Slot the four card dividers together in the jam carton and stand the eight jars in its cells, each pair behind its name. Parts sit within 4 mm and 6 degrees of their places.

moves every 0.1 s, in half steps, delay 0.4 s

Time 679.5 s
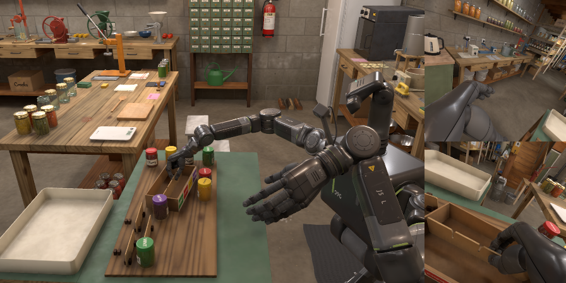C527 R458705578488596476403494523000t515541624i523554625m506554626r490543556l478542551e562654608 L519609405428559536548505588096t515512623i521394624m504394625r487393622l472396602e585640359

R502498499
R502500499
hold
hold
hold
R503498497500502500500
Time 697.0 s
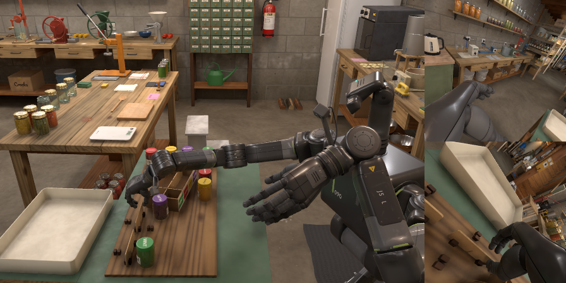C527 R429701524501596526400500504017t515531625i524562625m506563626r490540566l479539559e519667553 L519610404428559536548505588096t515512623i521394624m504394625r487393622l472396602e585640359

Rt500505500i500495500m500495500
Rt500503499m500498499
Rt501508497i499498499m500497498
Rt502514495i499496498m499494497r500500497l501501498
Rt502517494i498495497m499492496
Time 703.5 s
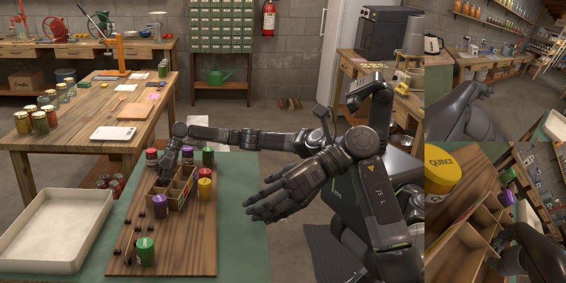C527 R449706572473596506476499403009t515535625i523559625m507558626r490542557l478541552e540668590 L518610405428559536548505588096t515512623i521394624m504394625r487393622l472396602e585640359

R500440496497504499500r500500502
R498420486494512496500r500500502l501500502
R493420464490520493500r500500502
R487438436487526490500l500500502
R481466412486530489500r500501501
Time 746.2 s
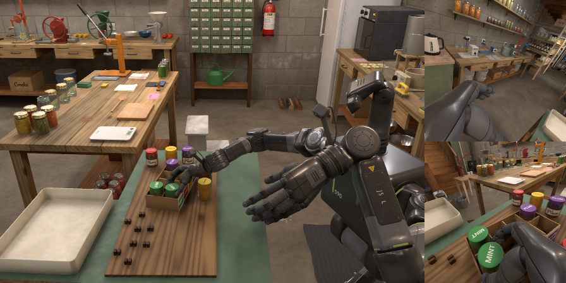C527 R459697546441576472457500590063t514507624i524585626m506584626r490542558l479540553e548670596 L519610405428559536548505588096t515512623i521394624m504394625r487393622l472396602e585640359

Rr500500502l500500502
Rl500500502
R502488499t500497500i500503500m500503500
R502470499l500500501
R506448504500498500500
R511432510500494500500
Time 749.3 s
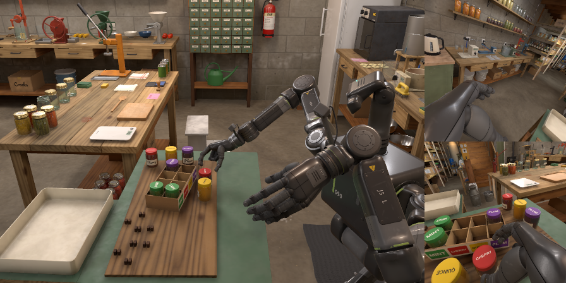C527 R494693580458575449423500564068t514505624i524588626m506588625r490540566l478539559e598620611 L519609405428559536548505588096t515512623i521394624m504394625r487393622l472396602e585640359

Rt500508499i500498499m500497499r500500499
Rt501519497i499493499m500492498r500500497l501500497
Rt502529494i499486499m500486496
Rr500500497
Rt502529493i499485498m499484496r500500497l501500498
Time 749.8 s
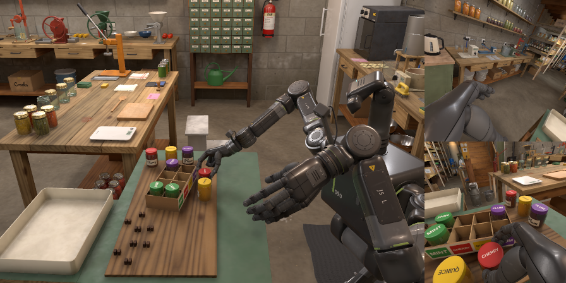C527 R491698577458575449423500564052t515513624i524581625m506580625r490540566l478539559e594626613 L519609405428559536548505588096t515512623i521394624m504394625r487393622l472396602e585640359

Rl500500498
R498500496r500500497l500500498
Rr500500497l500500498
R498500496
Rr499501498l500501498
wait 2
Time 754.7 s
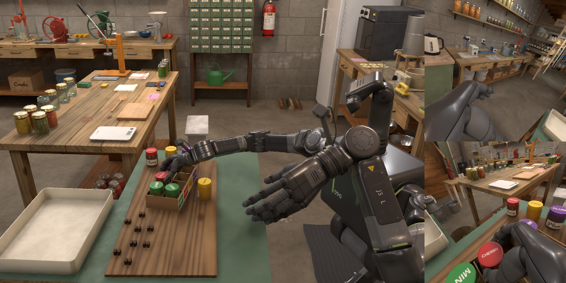C527 R448696565438575477465500594048t515515624i524578625m506578625r490542556l478542551e551672597 L518610405428559536548505588096t515512623i521394624m504394625r487393622l472396602e585640359

Rt500498500i500502500m500502500
Rt500494500i500506500m500506500r500500501l500499501
Rt500494500r500499504
Rt500496500i500503500m500503500l501498505
R502486499t500497500i500503500m500503500r500499507l501499503
R502468499l501499506
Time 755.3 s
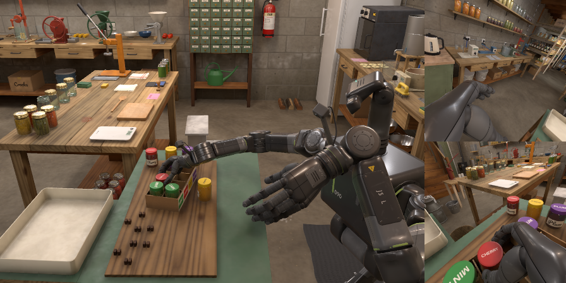C527 R448697565438575477465500594054t515512624i524582625m506581625r490542556l478542551e551673597 L519610405428559536548505588096t515512623i521394624m504394625r487393622l472396602e585640359

R502446504t500498500l500499504
R504430514500502496500r500500502l500499504
R508436538501504493500r500500502l500500502
R511458569504504489500
R514480592505506487500
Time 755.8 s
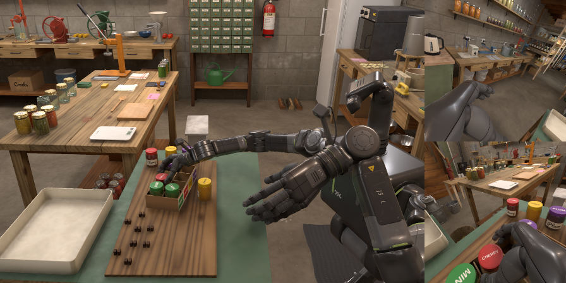C527 R448693565438575477465500594067t515506624i524588625m506587625r490540564l479540557e550672597 L519610405428559536548505588096t515512623i521394624m504394625r487393622l472396602e585640359

R516492600504508485500
R514494601504508483500
R512494597504508483500
R513494599505508482500e515470513
R515494598506508484500
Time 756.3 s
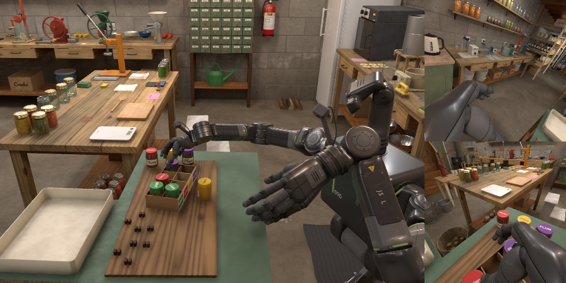C527 R450683581444581481469501595068t515505624i524588625m506588625r490540566l479539559e552665601 L519609405428559536548505588096t515512623i521394624m504394625r487393622l472396602e585640359

R514494597506508484500
R515498598506508484500
R511504594504506485500
R504512583504506489500
R499524562503504492500
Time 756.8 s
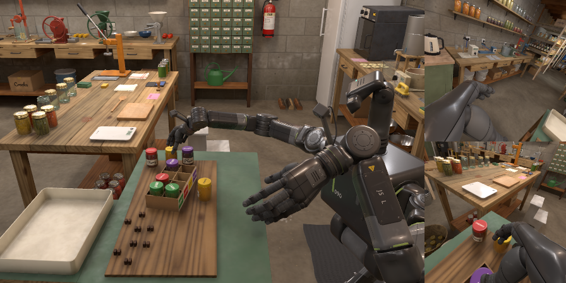C527 R454682608456589488476501597068t515505624i524588625m506588625r490540566l479539559e557657605 L519609405428559536548505588096t515512623i521394624m504394625r487393622l472396602e585640359

R495530533502502495500
R494526511503502497500
hold
hold
R501496497
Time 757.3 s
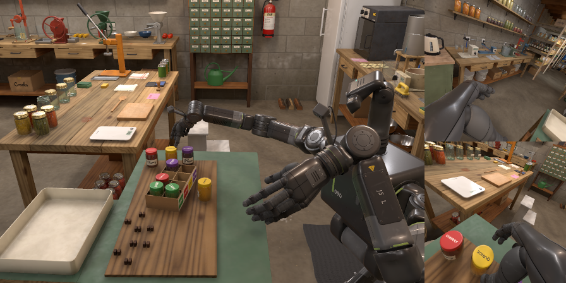C527 R455687630466594492481501598068t515505624i524588625m506588625r490540566l479539559e555658604 L519609405428559536548505588096t515512623i521394624m504394625r487393622l472396602e585640359

hold
R497506497
R492522497
R487534495t500505500i500494500m500494500
R487534495t500511500i500488500m500489500
R489526496501500502500t500512500i500488500m500488500
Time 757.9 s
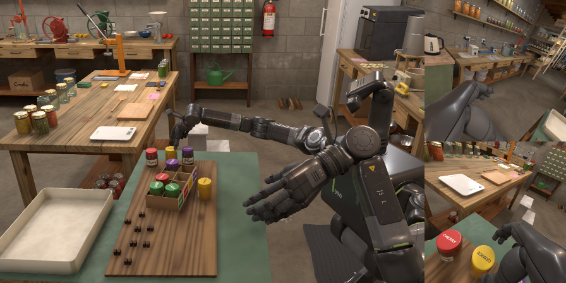C527 R455690631467594494482500598068t515505624i524588625m506588625r490540566l479539559e553659602 L519609405428559536548505588096t515512623i521394624m504394625r487393622l472396602e585640359

R497512499t500510500i500495500m500495500
Rt500499500i500499500m501500500
Rt501510499i499495500m500496499r500500499l500500499
Rt501521496i499489498m500489497r500500497l500500497
Rt502529494i498485498m499486496l501500497
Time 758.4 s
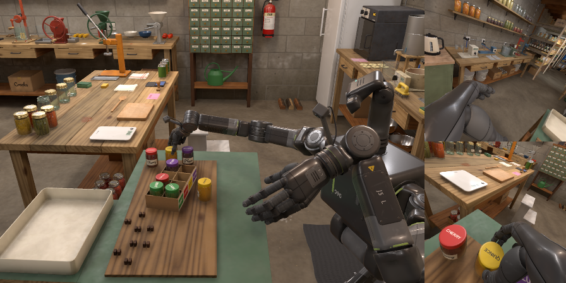C527 R451697630466594494482500598051t515513625i524579625m506579625r490540566l479539559e551663600 L519610405428559536548505588096t515512623i521394624m504394625r487393622l472396602e585640359

Rr500500497
R504490498t502530493i498484497m500486496r500500497l501501498
R504470498t501530493m500486497l500500498
R501444497500494500500i499484497r500500497l500500498
R502420490500488500500r500500497l500500498
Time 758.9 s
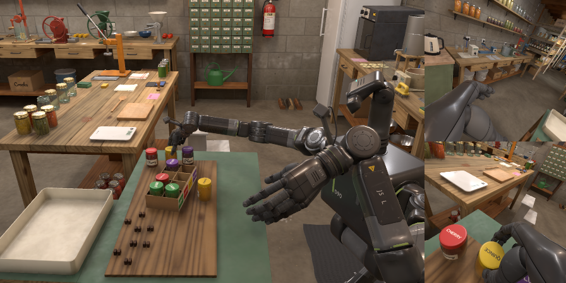C527 R451698630466594494482500598048t515514624i524578625m506577625r490540564l479539557e551663600 L519610405428559536548505588096t515512623i521394624m504394625r487393622l472396602e585640359

R504408479500482500500
R504408465500478500500t503529493r499501498l500501498
R504420450498474501500
R502436431498470501500
R500452417501468502500r500501498l500501499
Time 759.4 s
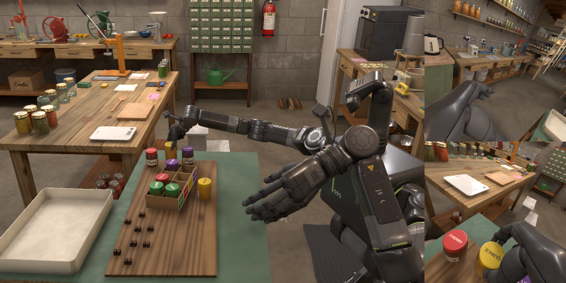C527 R451689629467594492478500597048t514514624i524578625m506577625r491540560l479540554e550661600 L518609405428559536548505588096t515512623i521394624m504394625r487393622l472396602e585640359

R500468406501468502500e504494505
R502482401500468500500
R501486399498468501500t504529493r500502499
R501492399498470501500
R501498408500476500500
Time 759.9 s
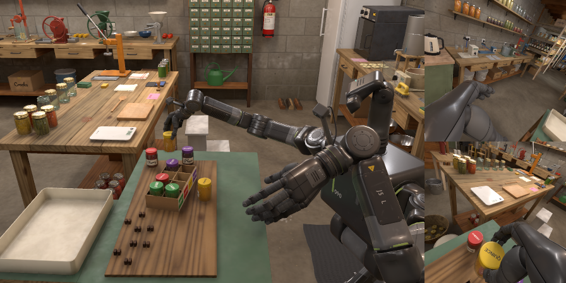C527 R451671614469594484455500589048t514515624i524578625m506577625r490541557l478541552e550657601 L519610405428559536548505588096t515512623i521394624m504394625r487393622l472396602e585640359

R502508425500482500500
R502516451498488501500
R503516472
R502506490
hold
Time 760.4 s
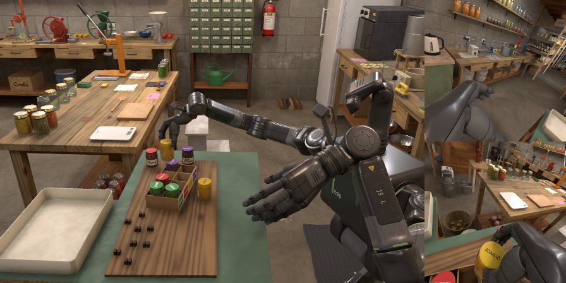C527 R451669588474594477433500574048t515514624i524578625m506577625r490543556l478542551e549658600 L519609405428559536548505588096t515512623i521394624m504394625r487393622l472396602e585640359

hold
R504494498
R504498498499498498500
R504506498501498497500
R504520498
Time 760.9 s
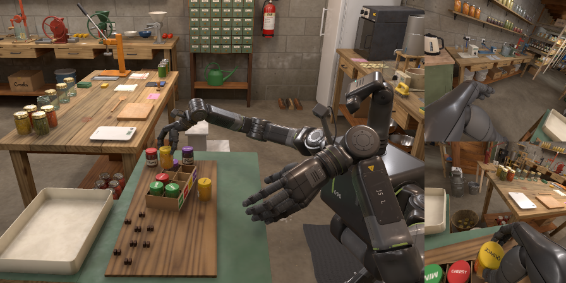C527 R451673581475594475429500570048t515514624i524578625m506577625r490543556l478542551e549660600 L519609405428559536548505588096t515512623i521394624m504394625r487393622l472396602e585640359

R504534498
R502540499
R503540501
R503540501
R504544498
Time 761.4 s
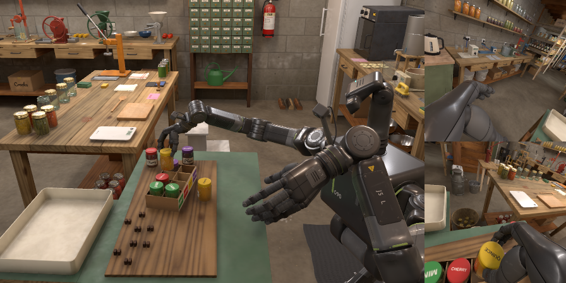C527 R451676581477594475428501570048t515514624i524578625m506577625r490543556l478542551e549661600 L519610405428559536548505588096t515512623i521394624m504394625r487393622l472396602e585640359

R504544498
R504538498
R502530499
R502522499
R504514498t501515498i499492499m500493498e501494502
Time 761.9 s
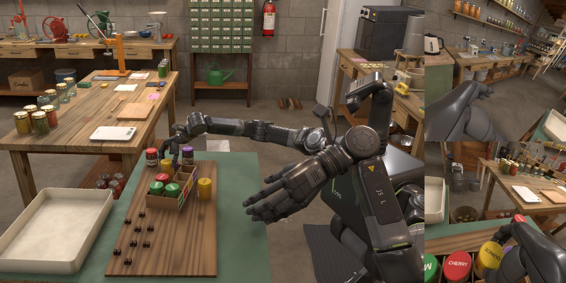C527 R451689581477594475428501570048t515514624i524578625m506577625r490543556l478542551e553662602 L519609405428559536548505588096t515512623i521394624m504394625r487393622l472396602e585640359

R504504498t500501500i500499500m500499500
R502498499t500499500i500501500m500501500
Rt500499500i500502500m500502500
Rt500499500i500503500m500503500
Rt500499500i500503500m500503500
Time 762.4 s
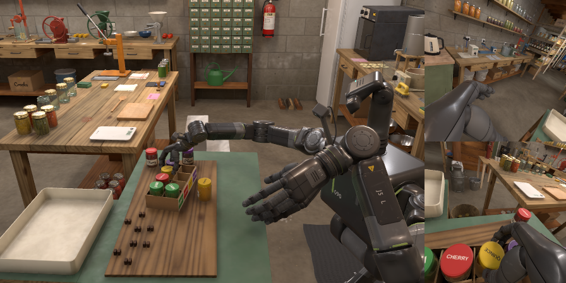C527 R451696581477594475428501570049t515514624i524578625m506577625r490543556l478542551e554663602 L519609405428559536548505588096t515512623i521394624m504394625r487393622l472396602e585640359

Rt500494500i500506500m500507500r500498504l500499502
Rt500495500r500499504l501497503
Rt500497500i499503500m500504500r500498507l500498505
R503492497t500499500i499502500m500503500l500499503
R504476498t500499500i499503500m500503500r500500504l500500502
R503454501500502500500r500500502l501500502
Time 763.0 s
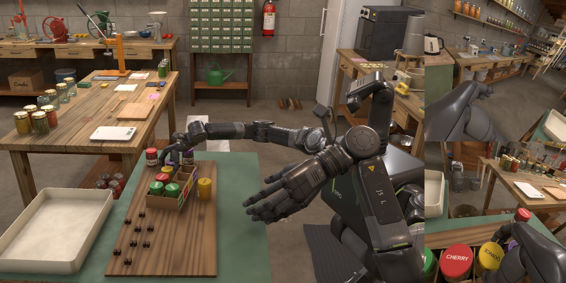C527 R451697581477594475428501570058t515509624i525582626m506582625r490543556l478541552e554663602 L519610405428559536548505588096t515512623i521394624m504394625r487393622l472396602e585640359

R500436515498510505500r500500502
R498430531496518511500
R496452554494526516500r500500502l500500502
R492480571493530518500
R491498578491532519500
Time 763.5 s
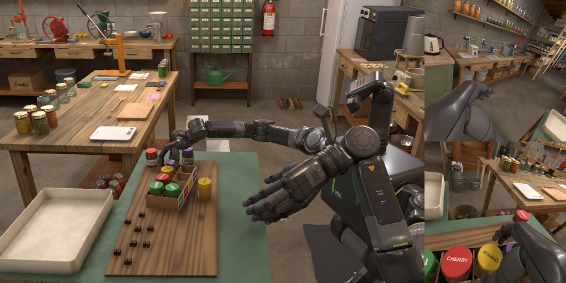C527 R451692582477594475429501570067t515505624i523588626m506588625r490541564l478539557e554662602 L519609405428559536548505588096t515512623i521394624m504394625r487393622l472396602e585640359

R491500574491532519500
R492502571493532518500r500499500
R491502569493532518500
R492502571494532520500
R488504573492532521500
